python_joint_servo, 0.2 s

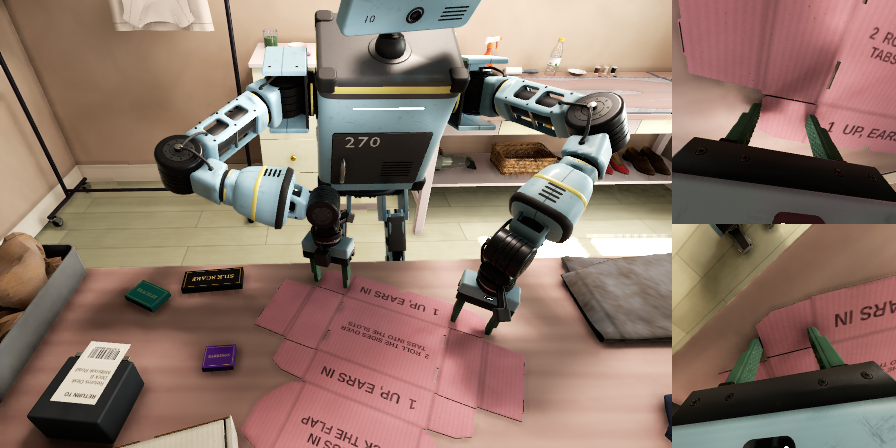R joints 103 43 -102 123 -111 73 -71, 389 -144 16, 5 9 -100, 42 90 10, 65. L joints 126 24 -131 88 -70 52 27, 530 154 16, -4 -9 -99, -42 -90 10, 63. Torso joints 421. Base. Camera 1044 -178 687, -79 5 -61, 5 100 1
right.servo_j([1.797, 0.747, -1.773, 2.153, -1.934, 1.281, -1.244])
right.gripper.move(0.065)
left.servo_j([2.201, 0.419, -2.288, 1.531, -1.215, 0.902, 0.465])
left.gripper.move(0.063)
torso.move(0.421)
base.move(0.000, 0.000, 0.000)

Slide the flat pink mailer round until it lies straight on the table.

right.servo_j([1.794, 0.736, -1.768, 2.144, -1.937, 1.274, -1.240])
right.gripper.move(0.064)
left.servo_j([2.173, 0.433, -2.240, 1.534, -1.251, 0.930, 0.486])
